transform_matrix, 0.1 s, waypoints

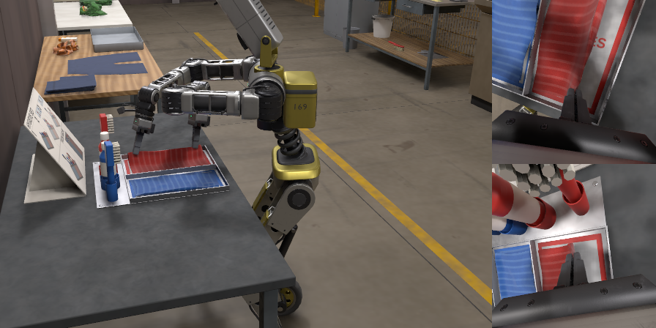R 524 30 905, 24 33 -91, 37 -90 -23, 2. L 313 -34 904, 11 30 -95, 34 -91 -25, 2. Base. Camera 85 1897 1680, 2 -91 -40, -100 -2 0
right matrix: 0.898 0.369 0.239 0.524 0.280 -0.900 0.335 0.030 0.339 -0.234 -0.911 0.905; gripper: 0.002
left matrix: 0.934 0.341 0.110 0.313 0.296 -0.907 0.299 -0.034 0.202 -0.247 -0.948 0.904; gripper: 0.002
base: 0.000 0.000 0.000

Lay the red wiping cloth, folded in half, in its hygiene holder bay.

right matrix: 0.898 0.381 0.221 0.529 0.273 -0.875 0.399 0.015 0.346 -0.298 -0.890 0.887; gripper: 0.004
left matrix: 0.934 0.344 0.091 0.318 0.293 -0.888 0.356 -0.050 0.203 -0.306 -0.930 0.885; gripper: 0.003
